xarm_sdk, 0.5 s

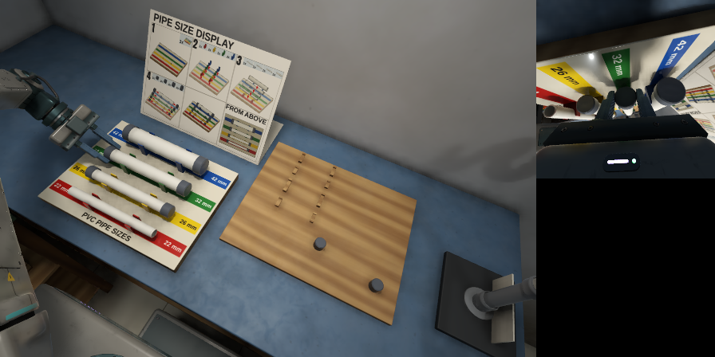R 480 374 858, 11 -71 -70, 99 1 15, 37. Base. Camera 209 -159 1493, 53 17 -83, 43 -90 9
arm.set_servo_cartesian([479.8, 373.6, 858.3, 168.0, 44.6, 82.1])
arm.set_gripper_position(285)
base.move(0.0, 0.0, 0.0)

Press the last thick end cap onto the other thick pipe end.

arm.set_servo_cartesian([479.6, 374.2, 860.4, 168.0, 44.6, 82.1])
arm.set_gripper_position(363)
